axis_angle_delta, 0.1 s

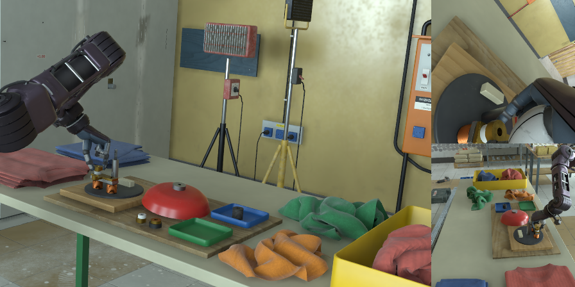R 503 4 101, -10 -23 -97, 92 -40 1, 11, tips 12 22 104, 14 54 106, 6 37 53, -9 35 47, -18 35 43. Base. Camera -644 -1062 505, 84 51 -20, 53 -84 7

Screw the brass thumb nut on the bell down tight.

position: -0.1 0.2 0.1; rotation: -0.02 0.03 -1.00 21.1; gripper: 0.0; thumb: 0.3 1.4 -0.4; index: 0.2 -1.5 -0.5; middle: 0.0 0.0 0.1; ring: 0.0 0.0 0.0; little: 0.0 0.0 0.0
base: 0.0 0.0 0.0
